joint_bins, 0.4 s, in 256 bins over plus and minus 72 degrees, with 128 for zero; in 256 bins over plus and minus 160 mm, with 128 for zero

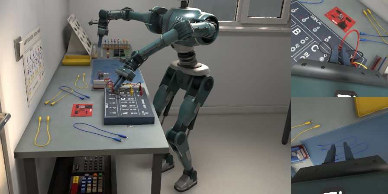R joints 107 88 -102 117 -96 90 -116, 382 -429 183, 14 -9 -99, -57 -82 0, 26. L joints 99 22 -128 94 -140 52 -76, 603 109 76, 71 1 -71, 1 -100 0, 10. Torso joints 386. Base. Camera 1437 1415 628, -58 -73 -36, -79 61 4

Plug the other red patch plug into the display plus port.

128 128 128 128 128 128 128 60 127 128 128 127 127 128 129 0 128 128 128 128
